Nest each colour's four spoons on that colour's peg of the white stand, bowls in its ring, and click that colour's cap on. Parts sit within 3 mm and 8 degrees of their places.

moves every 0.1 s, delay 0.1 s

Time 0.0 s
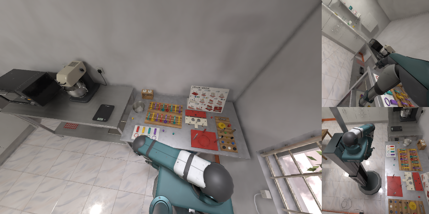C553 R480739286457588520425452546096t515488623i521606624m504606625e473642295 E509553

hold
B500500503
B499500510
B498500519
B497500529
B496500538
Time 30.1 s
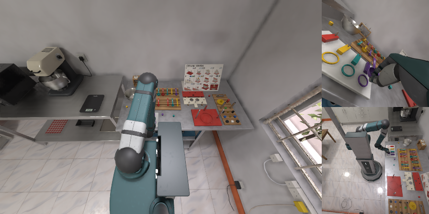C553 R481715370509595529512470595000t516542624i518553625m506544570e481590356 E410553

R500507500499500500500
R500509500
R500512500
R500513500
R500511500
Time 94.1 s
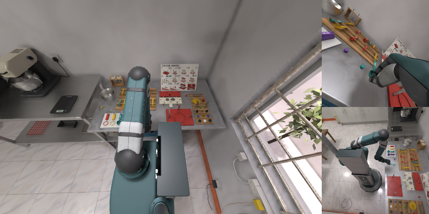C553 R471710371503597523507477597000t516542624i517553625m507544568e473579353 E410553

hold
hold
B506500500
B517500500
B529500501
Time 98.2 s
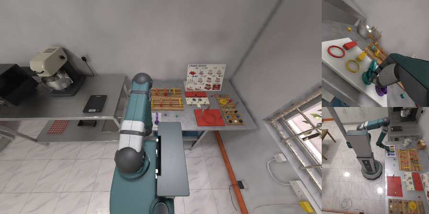C553 R473720371507597523503476597000t516541624i516554625m507544568e474591357 E410553

Rt500495500i499504500
Ri499503500
Rt500497500i499502500m500500502
Rt500497500i500502500m500499503
Rm500500505
Ri500502500m500499503
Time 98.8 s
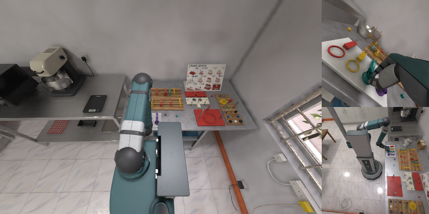C553 R473720371507597523503477597001t515535624i516559625m507543570e474591357 E410553

Rm500500502
Rm500500502
hold
R500497500
R500491500
R499484507
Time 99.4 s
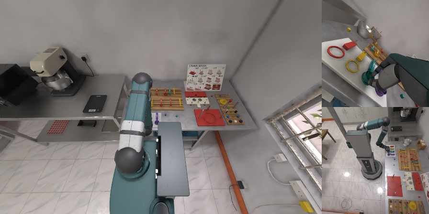C553 R473718371507597523503477597003t515534624i516560625m507543574e474589356 E410553

R498478521501500501500
R497480535501499501500
R496490546501499501500
R495498552502499502500
R494501554
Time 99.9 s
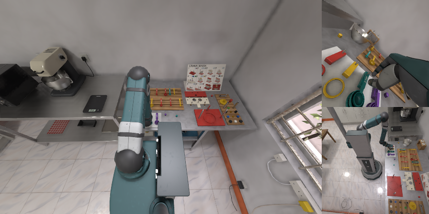C553 R471711391505597525502474597003t515534624i516560625m507543574e472579353 E410553

R495501554502499501500
R495501554503499501500
R495501553
R495501553502500501500
R494501553503500501500
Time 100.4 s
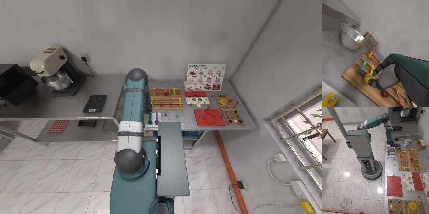C553 R468712420503596528502471596003t515534624i516560625m507543574e469584355 E410553

R494501553503499501500
R495502553
R496502553503500501500
R495501553503500501500
R495501553503499500500
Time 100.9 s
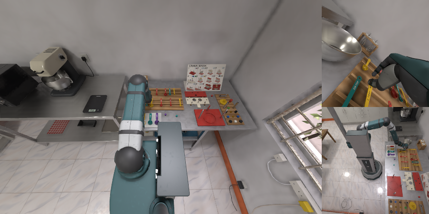C553 R466713450501595532501468595003t515534624i516560625m507543574e468597359 E410553

R496501543
R498501521
hold
hold
hold
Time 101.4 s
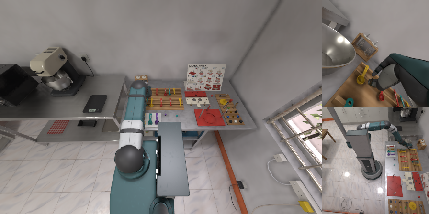C553 R465713462501594534500466594003t515534624i516560625m507543574e467605361 E410553

B498500500
B489500500
R500500500 B476500500
B463500499
B452500499
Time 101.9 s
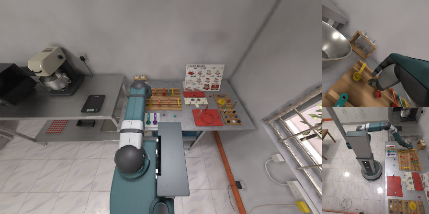C553 R465713462501594534500466594003t515534624i516560625m507543574e468605361 E410553

B445500499
B440500499
B438500499
B439500499
B444500499
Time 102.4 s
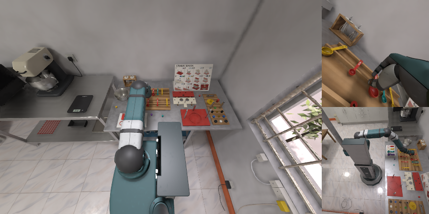C553 R464713462501594534500466594003t515534624i516560625m507543574e467605361 E410553

B452500499
B462500500
B474500500
B487500500
hold
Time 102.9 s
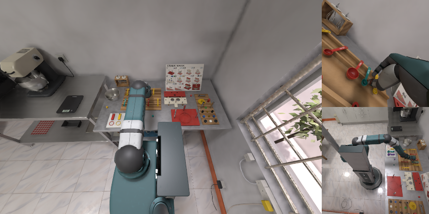C553 R464713462500594534500466594003t515534624i516560625m507543574e466605361 E410553

hold
hold
hold
hold
hold
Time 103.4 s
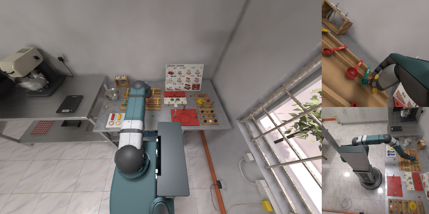C553 R465713462501594534500466594003t515534624i516560625m507543574e467605361 E410553

R499514500
R499527500
R499524500
R499513500
R500507499
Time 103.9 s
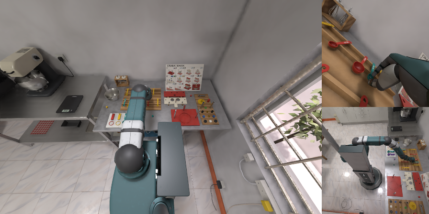C553 R464722462501594534500466594003t515534624i516560625m507543574e467614361 E410553

R500506499
R500506500
R500504500
hold
hold
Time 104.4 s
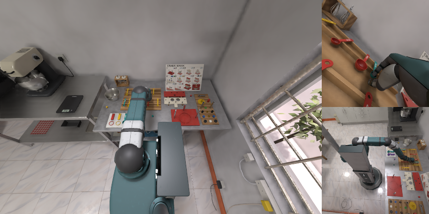C553 R464724462501594534500466594003t515534624i516560625m507543574e467616361 E410553

hold
R500499501t500504500i500496500
R500499502
hold
Rt500503500i501496500
Rt499503500i500496500
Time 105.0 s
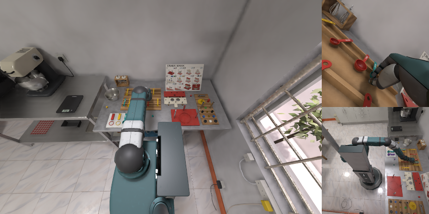C553 R464724462501594534500466594000t516538624i516556625m507543574e467616361 E410553

Ri500496500
Rt500503500i501496500
Rt500501500i500499500
Rt501504499i501495498m500500499
Rt501509497i501491496m500500497
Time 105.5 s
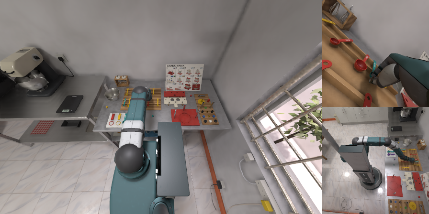C553 R464724462501594534500466594000t515540624i516553626m507543574e467616361 E410553

Rt501512495i502488495
Rm500500497
Rt501512496i502489496m500500497
Rt502511496m500500497
Rm500500497
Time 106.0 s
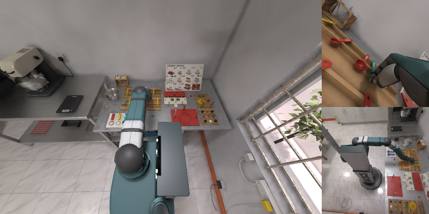C553 R464724462501594534500466594000t515541624i517552625m507543569e467616361 E410553

Rt503511496m500500497
hold
hold
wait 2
Ri502488495
hold
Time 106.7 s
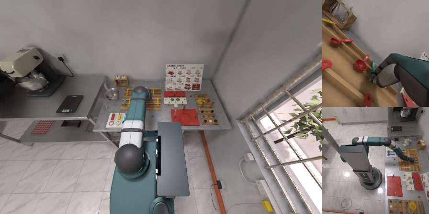C553 R464724462501594534500466594000t516541624i517552625m507543566e467616361 E410553

hold
hold
hold
R500496500
R500491500
R500482499
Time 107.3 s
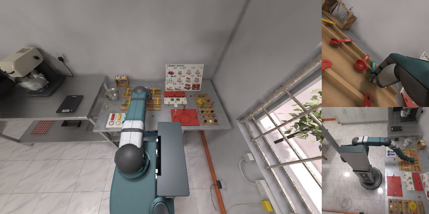C553 R464723462501594534500466594000t516541624i517552625m507543566e467614361 E410553

R500475495
R501475480
R503480464
R504488454499501500500
R504496449
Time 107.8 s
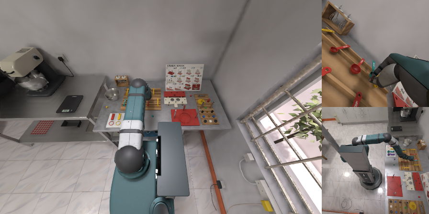C553 R465712451501594534501466594000t516541624i517552625m507543566e468596359 E410553

R504500447499501501500
R504500447499501501500
R504499447499501500500
R505499448499501500500
R505500448499501500500
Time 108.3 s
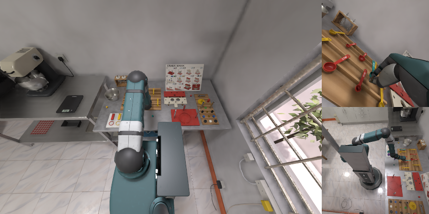C553 R467711422501594534503466594000t516541624i517552625m507543566e469585355 E410553

R504501448499501500500
R504500447499501500500
R505500447499501500500
R505500448499501500500
R504500448499502500500
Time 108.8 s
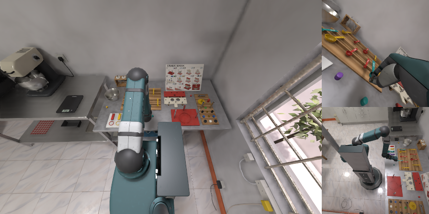C553 R469710394502595532505468594000t516541624i517552625m507543566e471582354 E410553

R504500447
R504500451499501499500
R503501470
R501501490
hold
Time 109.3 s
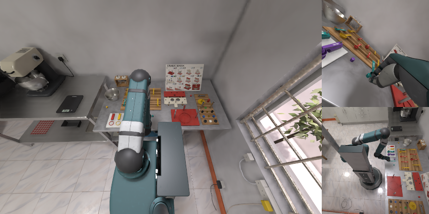C553 R471710372503595531507469595000t516541624i517552625m507543566e473585355 E410553

hold
hold
hold
B503500500
B512500500
B526500500
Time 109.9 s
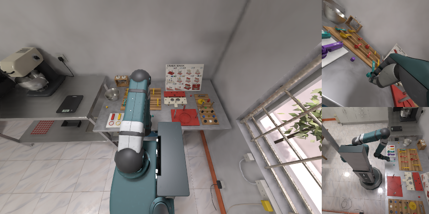C553 R470710371503595531507469595000t516541624i517552625m507543566e471585355 E410553

B538500500
B549500501
B556500501
B560500501
B562500501
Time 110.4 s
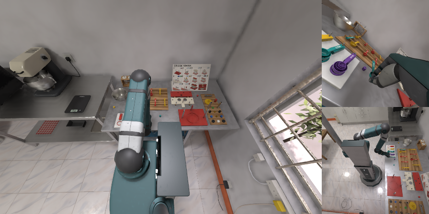C553 R471710371503595531507469595000t516541624i517552625m507543566e469585355 E410553

B561500501
B555500500
B546500500
B536500500
B524500501
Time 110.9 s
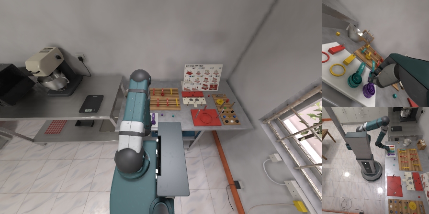C553 R471710371504595531507469595000t516541624i517552625m507543566e472585355 E410553

B511500500
hold
hold
hold
hold
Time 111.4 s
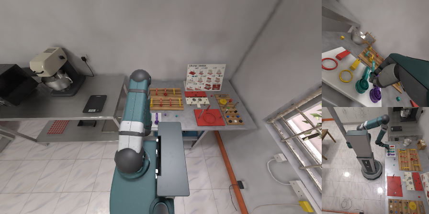C553 R470710371503595531507469595000t516541624i517552625m507543566e472585355 E410553

hold
hold
hold
hold
R503507500499501501500
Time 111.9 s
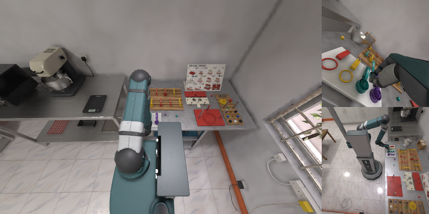C553 R471710371503595531507469595000t516541624i517552625m507543566e473585355 E410553

R505514500498502501500
R504513501498502501500
R502508500
R500508499
R500509500
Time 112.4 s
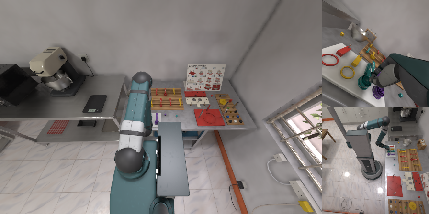C553 R472716371503596529509471595000t516541624i517552625m507543566e474590357 E410553

R500509500
R500507500
R500504500
hold
hold
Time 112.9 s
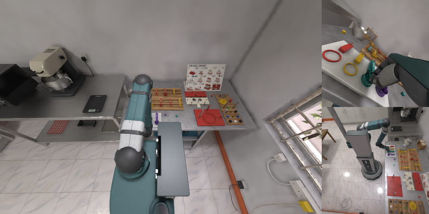C553 R472719372503596529509471595000t516541624i517552625m507543566e474594358 E410553

hold
Rt501506498i501494498
Rt500501500i500499500
Rt500497500i500503500
Rt500495500i500504500
Rt500494500i499506500m500500502
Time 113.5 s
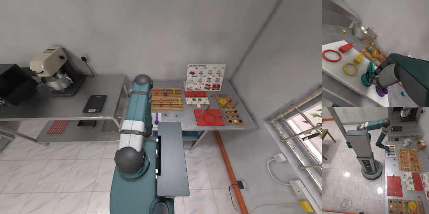C553 R472719372503596529509471595000t515538624i517554625m507543566e474594358 E410553

Rt500494500i499506500m500501504
Rt500497500
Rm499501504
hold
hold
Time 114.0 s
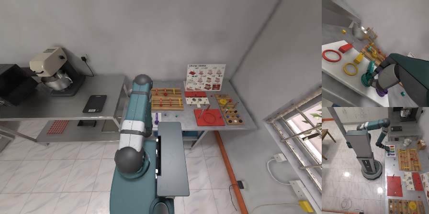C553 R472719372503596529509471595004t515534624i516560625m506544572e474594358 E410553

R500493500m500500502
R500486502
R497480512501499500500
R493479526502498501500m500499501
R491487538503498501500
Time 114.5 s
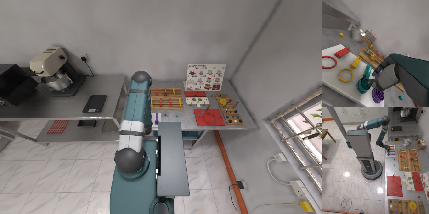C553 R471712377502595530508470595004t515533624i516560625m506544574e473584355 E410553

R489498545504497501500
R488502548504497501500
R488503549504497500500
R488503548504497500500
R488503548505497500500
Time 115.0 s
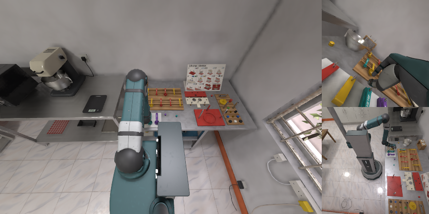C553 R465712404499593537503463593003t515533624i516560625m506543574e468585355 E410553

R487503548505497500500
R488502545504498500500
R493501527
R498500509
R500500500501500500500
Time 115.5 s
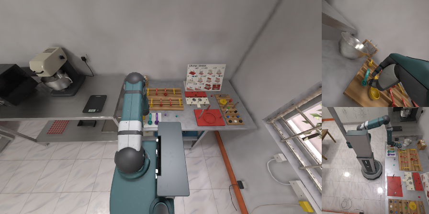C553 R461713422498591542500458591003t515533624i516560625m506543574e465590357 E410553

hold
hold
R499515500500500501500
R499528499
R500524500
